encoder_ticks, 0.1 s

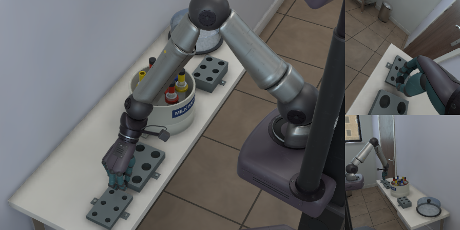R joints -19 47 13 104 -119 -28 58, 409 328 70, 0 0 -100, -9 100 0, 15, tips 14 31 125, 25 60 126, 6 61 125, -9 40 59, -21 39 53. Torso joints 719. Base. Camera -320 1060 1365, 43 -56 -71, -80 -60 0
1827,2579,2198,3228,691,1725,2709,15,14,31,125,25,60,126,6,61,125,-9,40,59,-21,39,53,719,0,0,2048

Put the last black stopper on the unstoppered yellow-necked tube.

1865,2493,2147,3248,654,1651,2766,0,17,50,119,22,50,123,5,54,121,-10,40,58,-21,40,53,719,0,0,2048
